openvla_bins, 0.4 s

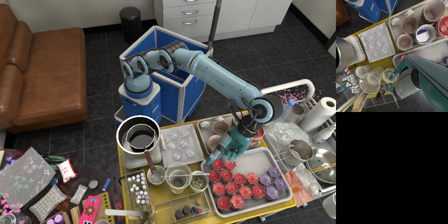R 151 171 766, -66 75 3, 22 15 96, 5, tips 18 39 148, 18 72 150, 7 52 88, -12 48 79, -26 46 71. Camera 1784, 0 -56 -83

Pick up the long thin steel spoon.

138 136 137 150 91 112 11 128 128 128 128 128 128 128 128 128 128 128 128 128 128 128
